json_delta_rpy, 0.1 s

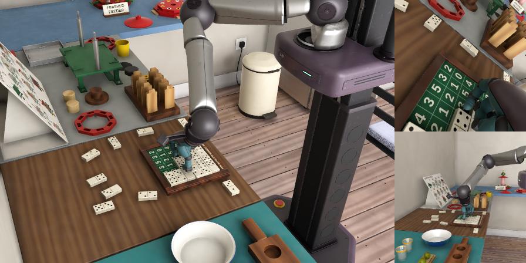R 477 -26 22, 0 0 -100, -2 -100 0, 33, tips 15 14 109, 16 80 110, 6 44 68, -10 43 59, -22 40 54. Base. Camera 910 896 869, -38 -72 -58, -89 45 3

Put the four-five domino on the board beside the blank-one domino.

{"arm": {"position": {"x": 0.0, "y": 0.0, "z": 4.0}, "rotation": {"roll": 0.2, "pitch": -0.4, "yaw": 0.0}, "grip": 0.35}}
